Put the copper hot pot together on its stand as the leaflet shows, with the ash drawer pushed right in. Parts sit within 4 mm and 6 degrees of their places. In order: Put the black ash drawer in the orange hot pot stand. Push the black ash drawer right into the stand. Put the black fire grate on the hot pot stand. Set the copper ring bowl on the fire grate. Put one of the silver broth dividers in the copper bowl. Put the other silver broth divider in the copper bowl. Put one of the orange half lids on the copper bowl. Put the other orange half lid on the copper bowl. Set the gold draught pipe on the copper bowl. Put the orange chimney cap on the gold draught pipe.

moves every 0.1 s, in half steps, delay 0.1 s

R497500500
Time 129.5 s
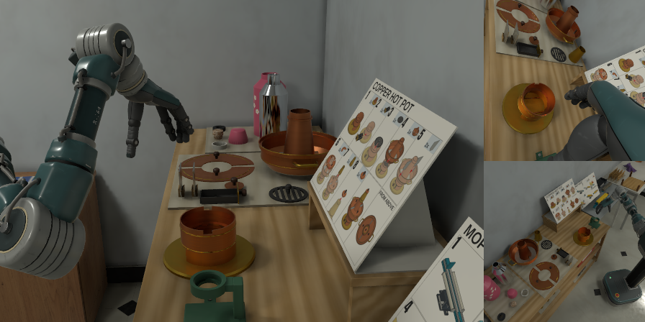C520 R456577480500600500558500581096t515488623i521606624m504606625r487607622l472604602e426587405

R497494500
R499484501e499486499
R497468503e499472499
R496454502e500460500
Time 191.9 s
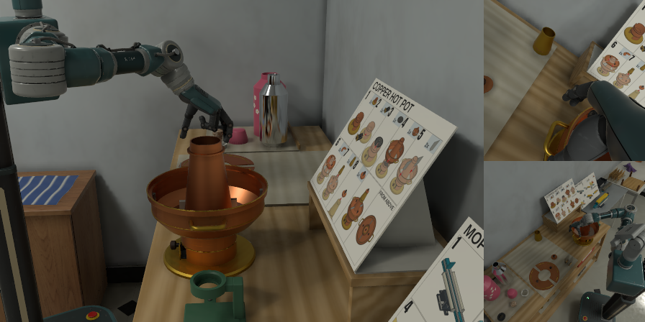C520 R471597558491599509599509506095t515492624i524601625m506601625r490540566l479539559e403541486

B460495526
B472497518
B487498509
hold
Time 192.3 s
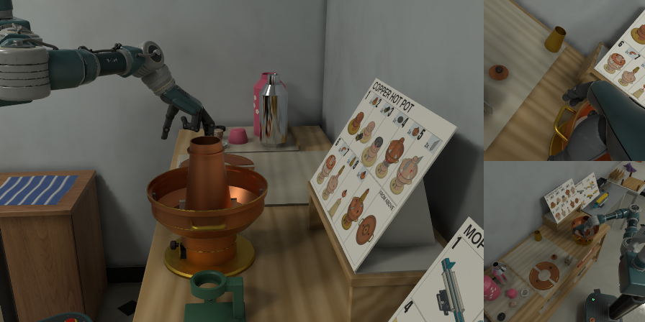C520 R461597558490599508599509513095t515492624i524601625m506601625r490540566l479539559e398541481

hold
hold
hold
hold
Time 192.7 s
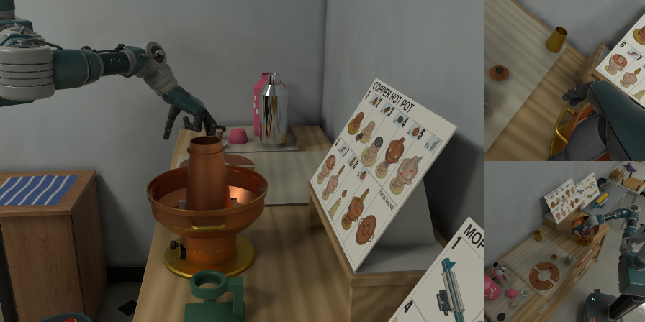C520 R463598559490599508599509513095t515492624i524601625m506601625r490540566l479539559e398541481

hold
hold
hold
R498516523t500506500i500495500m500496500
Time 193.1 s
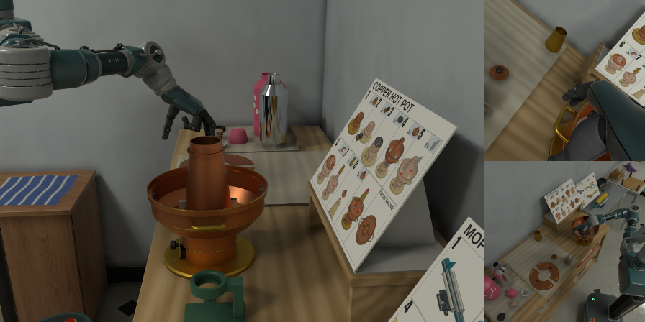C520 R462598558490599508599509513095t515492624i524601625m506601625r490540566l479539559e398541481

R498536547503502497500t500511500i500489500m500490500
R499556572505504494500t500512500i500488500m500488500
R500566584508508491500t500512500i500488500m500488500
R499570588509508490500t500513500i500488500m500488500
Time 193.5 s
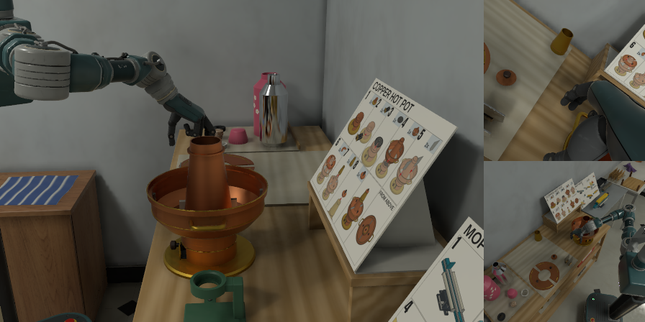C520 R462606569493599511599506511071t515504624i524589625m506590625r490540566l479539559e405542484

R497568584509508490500t500513500i500488500m500488500
R496554570507506493500t500511500i500488500m500488500
R497538551504504496500t500510500i500488500m500488500
R498518526t500509500i500488500m500488500
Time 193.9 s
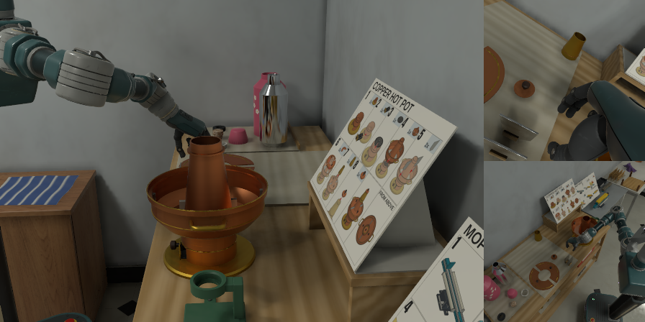C520 R462619585498599517600501506041t515519624i524574626m506575626r490540566l479539559e421548495

Rt500509500i500494500m500494500
Rt500503500i500495500m500494500
Rt500504500
Rt500503499i499498499m500498499
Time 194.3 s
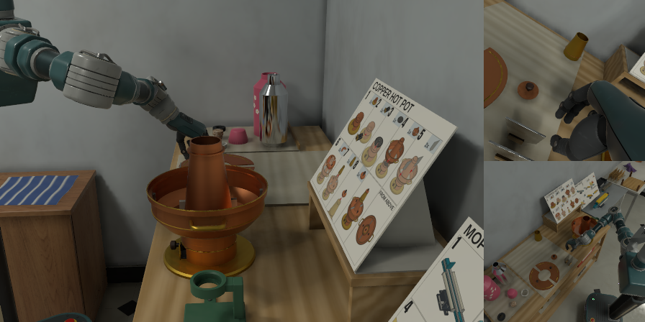C520 R462620586499599517600500505023t515527625i524564626m506565626r490540566l479539559e424549498

R496502504t500502500i499500500m500499500
R494512519t500504499i500498499m500497499
R490526537t501511497i500494499m500494498r500500497l500500498
R490538550t500501500i500501500m500501500r501500500l500500501
